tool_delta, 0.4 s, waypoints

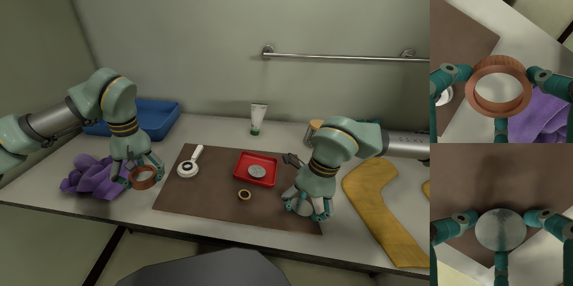R 251 445 292, 0 100 0, 100 0 6, 60, tips 0 -39 146, 32 19 146, -33 19 145. L -205 366 336, 0 100 -1, -61 -1 -79, 69, tips 0 40 145, 39 -23 146, -37 -22 146. Base. Camera 1298, 0 60 80, 100 0 0

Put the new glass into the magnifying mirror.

R500499493500500500483t500507499i493496499m507496499 L500500500500500500485t500468488i455523477m545524475 B500500500
